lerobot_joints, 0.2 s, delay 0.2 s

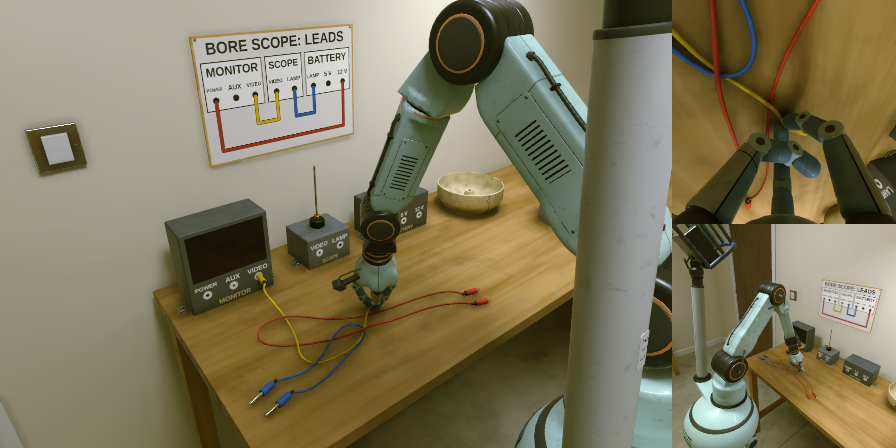R joints -7 30 120 -47 14 87, 453 21 16, 22 -14 -96, 80 -55 26, 13, tips 0 28 103, 9 2 145, -6 0 143. Torso joints 271. Base. Camera -180 545 629, 74 -50 -45, -57 -82 -3
{"j1.pos": -7.5, "j2.pos": 30.4, "j3.pos": 119.5, "j4.pos": -47.1, "j5.pos": 14.5, "j6.pos": 86.7, "grip.pos": 9, "thumb_x.pos": 0.0, "thumb_y.pos": 28.0, "thumb_z.pos": 102.5, "index_x.pos": 9.2, "index_y.pos": 1.9, "index_z.pos": 144.5, "middle_x.pos": -6.2, "middle_y.pos": -0.3, "middle_z.pos": 143.1, "t1.pos": 270.9, "forward.pos": 0.0, "left.pos": 0.0, "turn_left.pos": 0.0}

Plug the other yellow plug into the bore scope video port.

{"j1.pos": -6.6, "j2.pos": 26.7, "j3.pos": 116.5, "j4.pos": -28.7, "j5.pos": 17.0, "j6.pos": 57.7, "grip.pos": 7, "thumb_x.pos": 0.0, "thumb_y.pos": 28.3, "thumb_z.pos": 101.7, "index_x.pos": -0.4, "index_y.pos": 1.3, "index_z.pos": 140.4, "middle_x.pos": 7.6, "middle_y.pos": -3.2, "middle_z.pos": 134.4, "t1.pos": 271.0, "forward.pos": 0.1, "left.pos": 0.0, "turn_left.pos": 0.0}
